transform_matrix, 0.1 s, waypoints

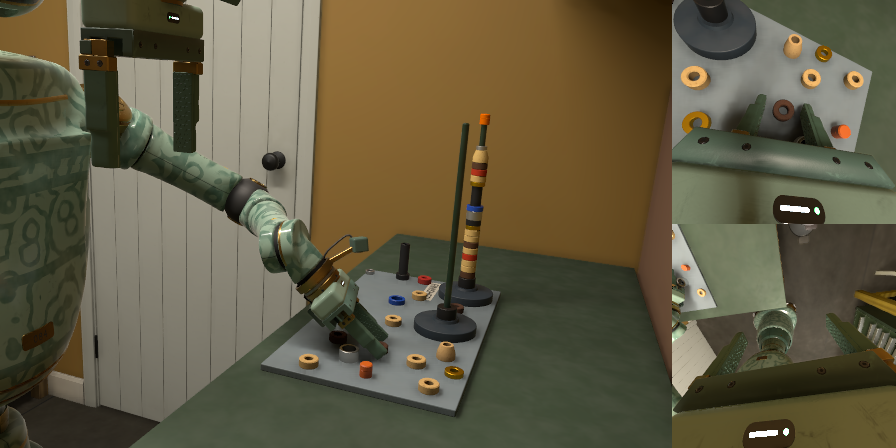R 462 -192 360, 0 0 -100, 0 -100 0, 110. L 602 214 28, 72 12 -68, 17 -99 0, 49. Base. Camera 764 -660 428, -26 94 -24, 96 28 6
right matrix: 1.000 0.000 -0.001 0.462 0.000 -1.000 0.000 -0.192 -0.001 0.000 -1.000 0.360; gripper: 0.110
left matrix: 0.673 0.168 0.720 0.602 0.116 -0.986 0.122 0.214 0.731 0.001 -0.683 0.028; gripper: 0.049
base: 0.000 0.000 0.000

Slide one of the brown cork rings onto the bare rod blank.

left matrix: 0.666 0.166 0.727 0.601 0.113 -0.986 0.122 0.214 0.737 0.000 -0.676 0.028; gripper: 0.017
